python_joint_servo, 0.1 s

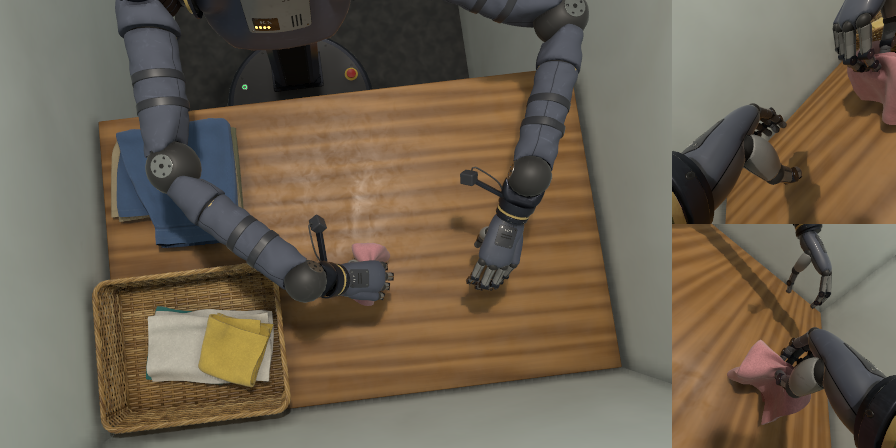R joints 84 2 -80 49 106 -61 -43, 626 114 139, 1 8 -100, 11 99 8, 11, tips 15 38 122, 21 63 125, 4 64 124, -13 61 122, -28 62 109. L joints 69 68 -69 95 79 -38 4, 636 338 158, 29 -12 -95, -88 36 -31, 69, tips 15 -5 124, 21 -89 125, 4 -89 125, -13 -89 122, -28 -91 109. Torso joints 642. Base. Camera 617 47 1169, -9 1 -100, 13 99 0
right.servo_j([1.466, 0.034, -1.397, 0.857, 1.856, -1.066, -0.759])
right.gripper.move(0.011)
right.move_thumb(0.015, 0.038, 0.122)
right.move_index(0.021, 0.063, 0.125)
right.move_middle(0.004, 0.064, 0.124)
right.move_ring(-0.013, 0.061, 0.122)
right.move_little(-0.028, 0.062, 0.109)
left.servo_j([1.213, 1.190, -1.201, 1.649, 1.385, -0.655, 0.071])
left.gripper.move(0.069)
left.move_thumb(0.015, -0.005, 0.124)
left.move_index(0.021, -0.089, 0.125)
left.move_middle(0.004, -0.089, 0.125)
left.move_ring(-0.013, -0.089, 0.122)
left.move_little(-0.028, -0.091, 0.109)
torso.move(0.642)
base.move(0.000, 0.000, 0.000)

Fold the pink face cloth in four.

right.servo_j([1.491, 0.100, -1.393, 0.955, 1.833, -1.042, -0.652])
right.gripper.move(0.000)
right.move_thumb(0.017, 0.046, 0.119)
right.move_index(0.020, 0.056, 0.122)
right.move_middle(0.004, 0.062, 0.123)
left.servo_j([1.213, 1.190, -1.201, 1.650, 1.384, -0.655, 0.072])
left.gripper.move(0.070)
left.move_little(-0.028, -0.091, 0.108)
